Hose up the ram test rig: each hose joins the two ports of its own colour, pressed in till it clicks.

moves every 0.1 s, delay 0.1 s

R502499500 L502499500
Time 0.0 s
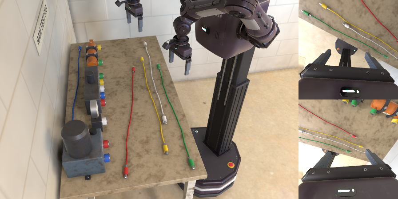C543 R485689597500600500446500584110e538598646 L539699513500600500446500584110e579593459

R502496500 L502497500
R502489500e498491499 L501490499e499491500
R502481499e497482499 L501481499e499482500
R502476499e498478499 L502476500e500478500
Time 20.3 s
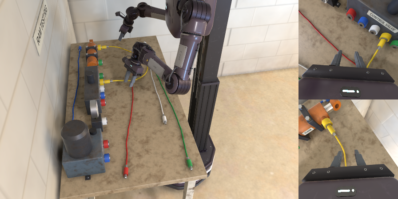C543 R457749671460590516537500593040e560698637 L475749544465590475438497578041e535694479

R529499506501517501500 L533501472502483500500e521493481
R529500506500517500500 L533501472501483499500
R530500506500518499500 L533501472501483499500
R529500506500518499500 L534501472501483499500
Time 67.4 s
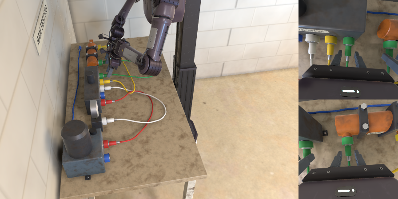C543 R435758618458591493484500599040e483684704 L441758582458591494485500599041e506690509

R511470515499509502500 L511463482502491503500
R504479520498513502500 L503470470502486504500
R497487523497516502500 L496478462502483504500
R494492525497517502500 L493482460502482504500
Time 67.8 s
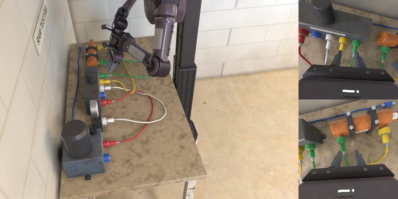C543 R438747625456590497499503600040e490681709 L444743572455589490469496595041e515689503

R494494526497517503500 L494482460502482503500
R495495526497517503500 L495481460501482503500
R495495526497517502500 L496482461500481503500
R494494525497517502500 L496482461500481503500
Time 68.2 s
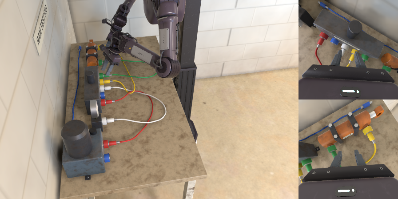C543 R435744637453588505525508596040e494676715 L441735555456587480445491583041e526687500

R494494525497516503500 L495482460501482503500
R492494524497516503500 L494482460501482504500
R490495524497517502500 L493483460501482504500e510503506
R489496523497517501500 L490484461501482505500e507504507
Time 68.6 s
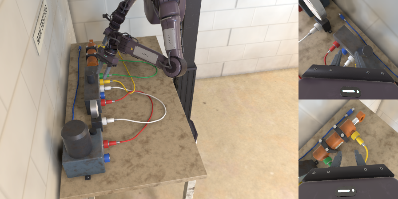C543 R431742648452587512548514587040e501675717 L438728537459586469424487564041e534688501

R487495523497517501500 L488486461502482507500e503504507
R485495522497517502500 L485488460503483508500e501505507
R482496522497517501500 L483491461504484508500
R478497521497517501500 L479493462505484508500
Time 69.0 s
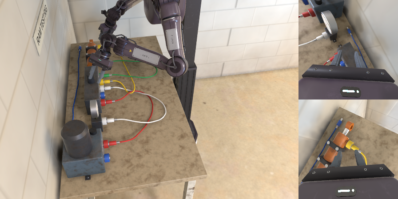C543 R425740658455587520568519570040e511681712 L432722519460583462412476541041e537690505

R474498519496516501500 L476495462506485508500
R468498518496516500500 L474497463506485509500
R466499516495516499500 L473499464507485508500
R463499514495516499500 L472503464508485507500
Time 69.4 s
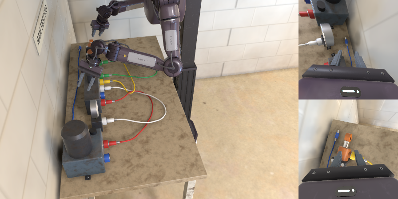C543 R412740667461588525584523549040e513693698 L421721503459582460409462516041e532696513

R461500514496517498500 L473510467508486504500
R460501514496516497500 L476520473507488500500
R462506512497515496500 L481529480506492496500
R466513510498513492500 L488535489504496493500
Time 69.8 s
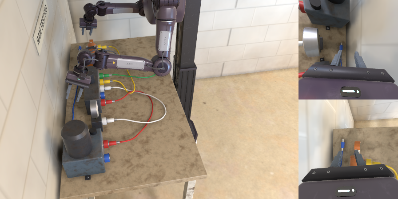C543 R394741673472592528594521525040e499699684 L409728489465586463409459493041e519699521

R473519508500509488500 L493537496503498491500
R481522504501506487500 L496538499502499490500
R489521501502503487500 L497536500502500490500
R494516500502501490500 L498533500501500490500
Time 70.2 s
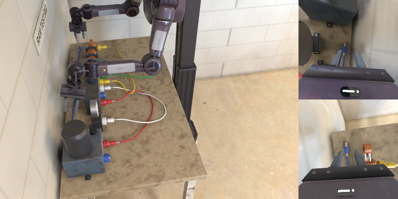C543 R383750675493595530599503512040e478696676 L405745487479592466404474488041e508698521

R498510501501500494500 L499524500501500492500
R501504501500500497500 L501511500
R502500500
R502499500
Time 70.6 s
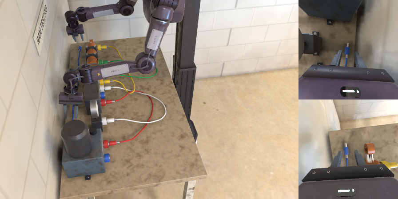C543 R381754675502595532599494512040e470692673 L404754487488594467402483488041e501695522

hold
hold
hold
R500499500 L499499500
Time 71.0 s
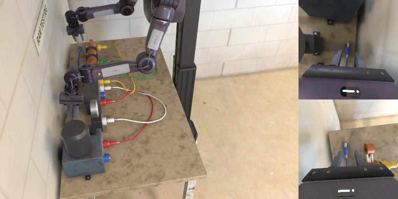C543 R381754675501595532599495512040e470692673 L405754487487594467402482488041e501696522

hold
R501499500
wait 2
R500511500 L500511500
R499523500 L498523500
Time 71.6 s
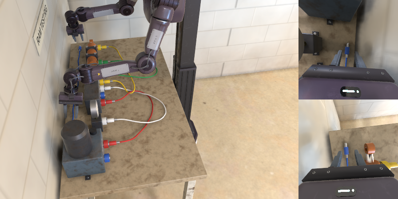C543 R381754675501595532599495512040e469692673 L404754487487594467402482488041e501695522

R497530499e486491497 L496530500500501500500e486494500
R496532499500499501500e483489496 L495531500e484493500
R499526500 L498526500
R501517500 L500517500
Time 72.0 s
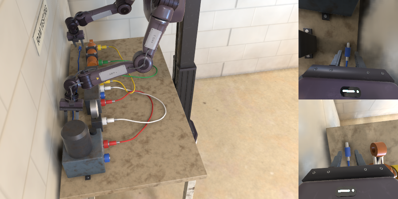C543 R379767675501595532599495512040e465689672 L402766486488594467402483489041e496694522

R502507500 L502507500
hold
R502499501
R501499501500500500460 L501499500500500500460
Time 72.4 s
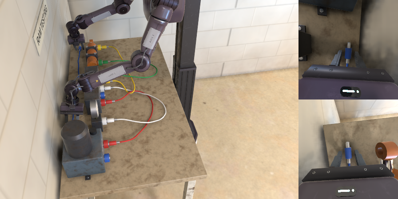C543 R379772675501595532599495513040e463688671 L402771486487594467402483489041e495693523

hold
hold
R502499500 L502499501
hold
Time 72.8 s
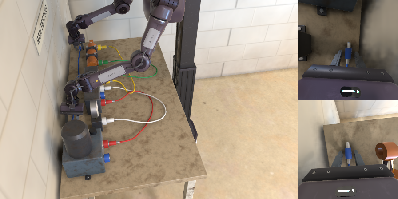C543 R379772675501595532599495513029e463688671 L402771486487594467402483489041e494693523

hold
hold
hold
R501497500 L501497500
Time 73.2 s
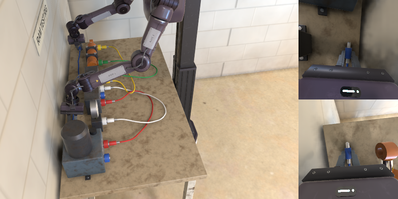C543 R379772675501595532599495513018e463688671 L402771487487594467402483489019e495693523

R501488499499500504500 L501487500500500503500
R501476498498500509500 L501474501500499506500
R502463498498499513500 L502460503499499509500
R502454499498499515500 L502451503498499511500
